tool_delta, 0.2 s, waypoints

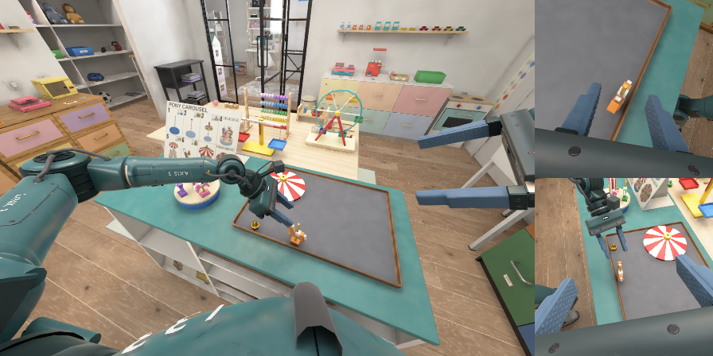R 239 160 211, -65 58 48, 46 -20 86, 110. L 60 408 315, 70 71 -8, -13 2 -99, 50. Base. Camera 559, 0 66 75, 100 0 0

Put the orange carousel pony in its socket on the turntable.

R500500500 L500503519499500501500 B500500500
